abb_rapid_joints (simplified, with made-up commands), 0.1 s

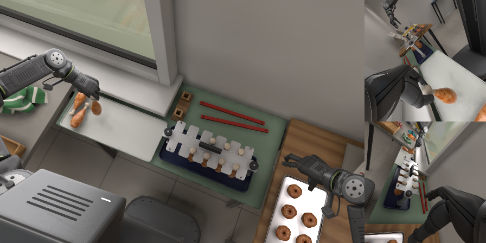R joints 105 93 -114 108 117 -57 -55, 410 -377 1033, 0 0 -100, 50 86 0, 81, tips 13 -11 103, 20 88 105, 5 90 105, -9 34 55, -18 33 50. L joints 65 70 -89 80 126 -64 -97, 445 370 904, 0 0 -100, 0 100 0, 9, tips 13 -24 104, 13 -54 105, 6 -37 57, -9 -35 50, -18 -33 46. Torso joints 801. Base. Camera 159 -131 1839, 32 15 -93, 38 -92 -2
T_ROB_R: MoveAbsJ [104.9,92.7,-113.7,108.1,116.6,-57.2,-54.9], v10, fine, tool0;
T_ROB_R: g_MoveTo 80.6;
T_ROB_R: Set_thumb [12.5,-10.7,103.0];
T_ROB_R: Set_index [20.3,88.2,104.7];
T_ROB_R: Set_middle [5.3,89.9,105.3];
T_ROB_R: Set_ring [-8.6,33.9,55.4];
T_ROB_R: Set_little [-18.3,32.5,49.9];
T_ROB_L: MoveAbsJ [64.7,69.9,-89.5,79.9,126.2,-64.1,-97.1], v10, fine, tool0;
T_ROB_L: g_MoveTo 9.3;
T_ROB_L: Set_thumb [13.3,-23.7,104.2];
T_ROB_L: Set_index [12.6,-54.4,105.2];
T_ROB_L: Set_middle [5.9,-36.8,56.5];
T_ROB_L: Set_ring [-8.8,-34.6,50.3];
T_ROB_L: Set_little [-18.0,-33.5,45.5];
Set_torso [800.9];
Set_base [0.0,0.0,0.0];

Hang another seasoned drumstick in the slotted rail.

T_ROB_R: Set_thumb [12.5,-10.8,103.0];
T_ROB_R: Set_index [21.1,89.6,104.1];
T_ROB_R: Set_middle [5.2,90.1,105.8];
T_ROB_R: Set_ring [-8.6,33.7,54.9];
T_ROB_R: Set_little [-17.7,32.7,49.2];
T_ROB_L: MoveAbsJ [67.9,67.9,-91.5,90.0,121.5,-58.2,-85.0], v500, fine, tool0;
T_ROB_L: g_MoveTo 0.0;
T_ROB_L: Set_thumb [13.4,-27.6,103.2];
T_ROB_L: Set_index [13.0,-50.1,104.1];
T_ROB_L: Set_middle [5.8,-36.8,57.3];
T_ROB_L: Set_ring [-9.0,-34.8,50.1];
T_ROB_L: Set_little [-17.6,-33.4,45.4];
